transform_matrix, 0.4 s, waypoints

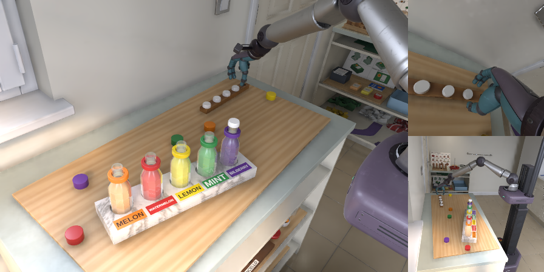R 730 -301 917, 0 0 -100, 96 -29 0, 48, tips 15 16 125, 24 78 126, 6 79 126, -10 40 66, -22 40 59. Base. Camera 86 649 1491, 51 -62 -60, -73 -68 7
matrix: 0.292 0.956 -0.001 0.730 0.956 -0.292 0.003 -0.301 0.002 -0.002 -1.000 0.917; gripper: 0.048; thumb: 0.015 0.016 0.125; index: 0.024 0.078 0.126; middle: 0.006 0.079 0.126; ring: -0.010 0.040 0.066; little: -0.022 0.040 0.059
base: 0.000 0.000 0.000

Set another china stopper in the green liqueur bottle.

matrix: 0.300 0.954 -0.003 0.732 0.954 -0.300 0.003 -0.305 0.002 -0.004 -1.000 0.906; thumb: 0.015 0.016 0.124; ring: -0.010 0.040 0.065; little: -0.021 0.040 0.059
